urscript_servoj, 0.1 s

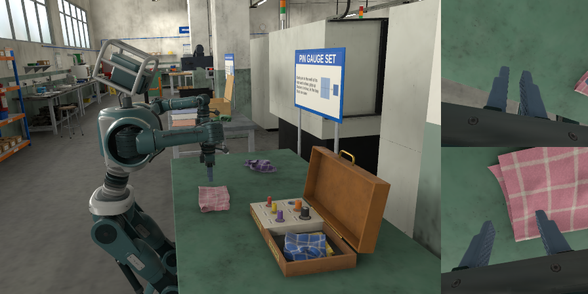R joints 91 -7 -104 86 -88 77 -86, 365 115 63, 0 -1 -100, -3 -100 1, 54. L joints 106 78 -95 117 -82 98 -131, 372 358 198, -1 1 -100, 17 -98 -1, 16. Torso joints 367. Base. Camera 208 -1462 634, 13 96 -26, 99 -15 -5
servoj([1.5915, -0.1166, -1.8166, 1.4993, -1.5319, 1.3391, -1.5042]) # right
rq_move(130) # right
servoj([1.8452, 1.3637, -1.6601, 2.0397, -1.4377, 1.7155, -2.2840]) # left
rq_move(218) # left
set_torso([0.367])
set_base([0.000, 0.000, 0.0000])

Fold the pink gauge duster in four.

servoj([1.5567, -0.1137, -1.8540, 1.4624, -1.5526, 1.3248, -1.5100]) # right
